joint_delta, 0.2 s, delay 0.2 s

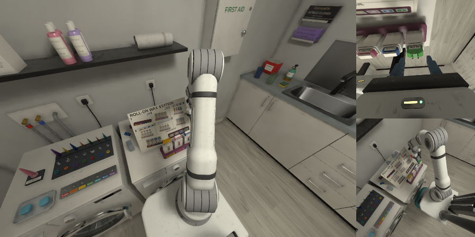R joints 29 32 107 -14 61 -22, 426 -257 181, -39 -2 -92, 3 -100 1, 58. Torso joints 604. Base. Camera -5 113 787, 62 -32 -71, -46 -89 0

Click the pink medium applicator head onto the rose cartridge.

R519536396540554378482
